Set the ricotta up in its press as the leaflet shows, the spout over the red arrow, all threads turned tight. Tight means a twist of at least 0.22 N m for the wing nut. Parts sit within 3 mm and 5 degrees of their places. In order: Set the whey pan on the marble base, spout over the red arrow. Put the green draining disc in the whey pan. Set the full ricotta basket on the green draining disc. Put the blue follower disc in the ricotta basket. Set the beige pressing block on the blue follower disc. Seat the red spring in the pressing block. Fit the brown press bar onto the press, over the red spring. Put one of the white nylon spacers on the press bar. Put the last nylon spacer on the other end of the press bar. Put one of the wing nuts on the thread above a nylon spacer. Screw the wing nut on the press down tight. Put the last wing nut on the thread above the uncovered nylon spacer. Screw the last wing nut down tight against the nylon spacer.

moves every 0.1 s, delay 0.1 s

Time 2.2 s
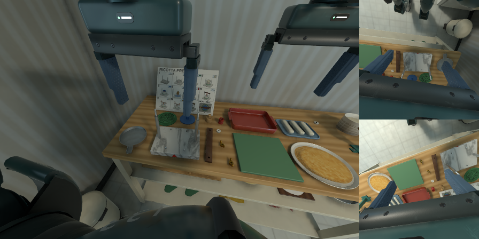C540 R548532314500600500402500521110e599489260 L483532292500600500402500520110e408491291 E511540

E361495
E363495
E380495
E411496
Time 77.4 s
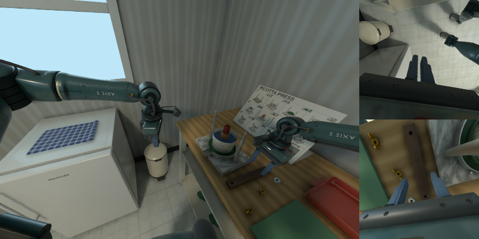C534 R582621326480598493468500595052e621538266 L477593336500600501498501400008e408521309 E510534

R493529498
R495524498
R496518498e496505506
R497515499
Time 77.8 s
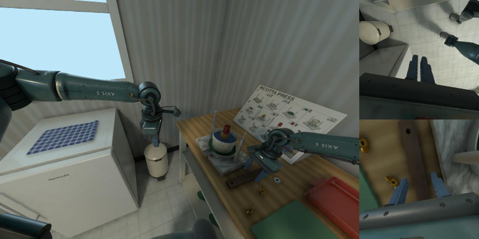C534 R580631325480598493468500595052e619542269 L477593336500600501498501400008e408521309 E510534

R497513499
R499509499
hold
hold
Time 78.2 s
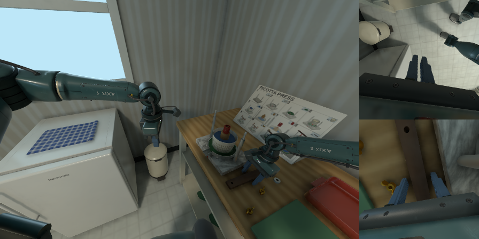C534 R579635325480598493468500595052e618543270 L477593336500600500498500400008e408521309 E510534

hold
R500500500500500500460
R500500500500500500460
R500500500500500500460
R500500500500500500460
R500500500500500500467
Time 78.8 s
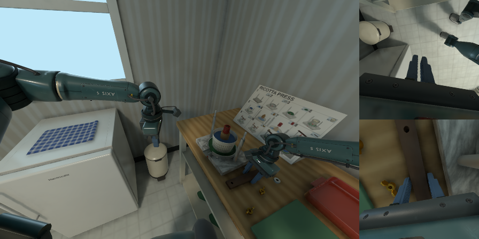C534 R579635325480598493468500595032e618543270 L477593336500600500498500400008e408521309 E510534

hold
hold
hold
R500490500
R500479500
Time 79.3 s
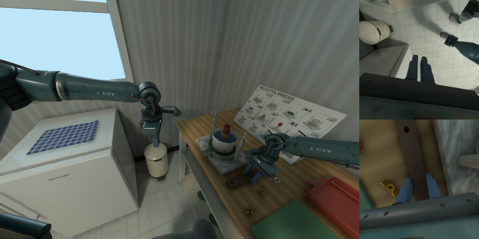C534 R579634325480598493468500595031e618543270 L477593336500600500498500400008e408521308 E510534

R500465500
R500456499
R500449500
R500446500e503476490
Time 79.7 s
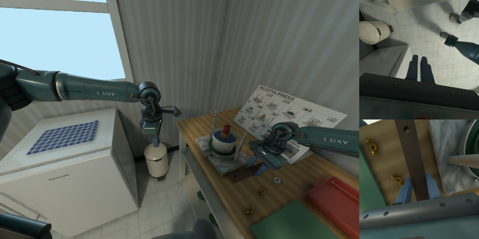C534 R579617325480598494468499595031e621536265 L477593336500600500498500400008e408521309 E510534

R500445499e501474491
R500446499499501499500e500478492
R499448502499508499500e499480493
R499450506499516498500
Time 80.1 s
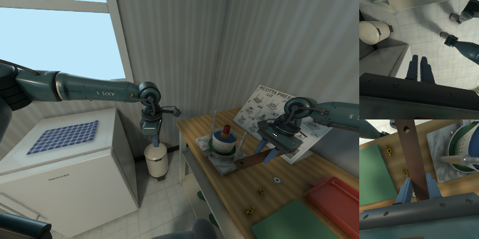C534 R579594325480598494472500596031e621526262 L477593336500600500498500400008e408521309 E510534

R497455513500525497500
R494461521500531497500
R491470530500534498500
R489478537500535498500
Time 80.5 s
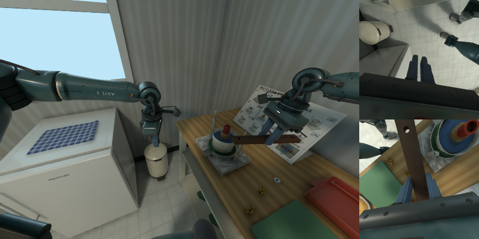C534 R577578334483599501514501599031e617518264 L477593336500600501498501400008e408521309 E510534

R488487542501535499500
R487493544501535500500e471489527
R487497545502535500500
R487498545502535501500
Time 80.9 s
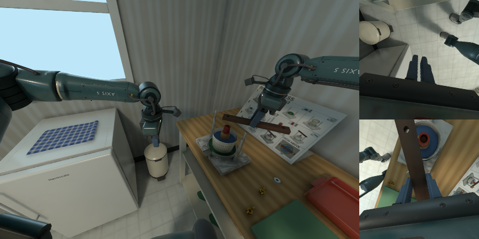C534 R572574351487599510560500580031e605514276 L477593336500600501498501400008e408521309 E510534

R487500544502535502500
R488502543503534502500
R491509534503525502500
R494514523502515501500
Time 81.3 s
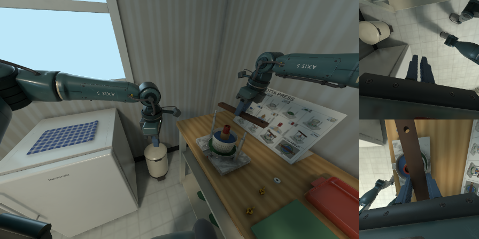C534 R567575368491598518589500545031e592516286 L477593336500600500498500400008e408521308 E510534

R498511511501507501500
R499504504
hold
hold
hold
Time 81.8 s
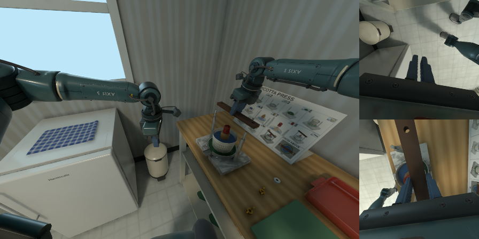C534 R566577371491598519592500540031e590518288 L477593336500600500498500400008e408521309 E510534

hold
hold
R493500493
R485500487500500499500
R482500483
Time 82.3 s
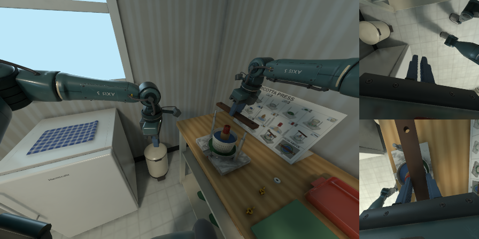C534 R563578369492598520592500540031e591516287 L477593336500600500498500400008e408521308 E510534

R483500484499500499500
R488503489
R493506495
R498507498
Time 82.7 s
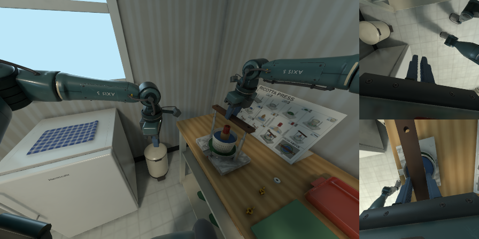C534 R558579364493598519592499540031e592514286 L477593336500600500498500400008e408521309 E510534

R500506499
R500506500
R500506500
hold
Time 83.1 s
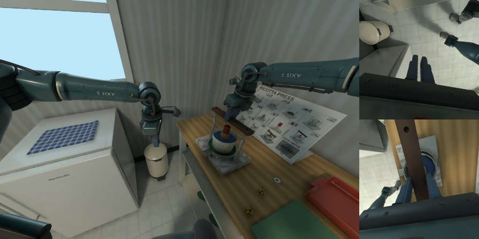C534 R558581364493598519592499540031e592515286 L477593336500600500498500400008e408521309 E510534

R500502500
hold
hold
R500506500
R500512500
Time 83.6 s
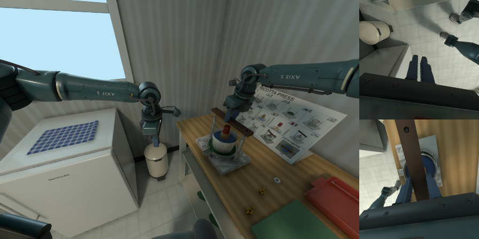C534 R558583364493598519592499540031e592516286 L477593336500600500498500400008e408521309 E510534

R500516500
R500515501e499503501
R500514500
R500510500
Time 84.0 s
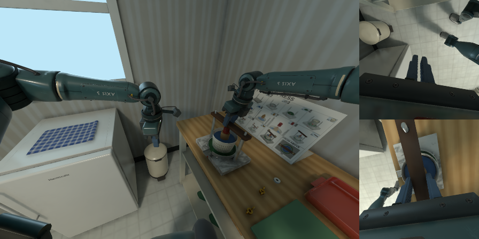C534 R558589364493598519592499540031e592518287 L477593336500600500498500400008e408521309 E510534

hold
hold
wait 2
R501500500500500500513
hold
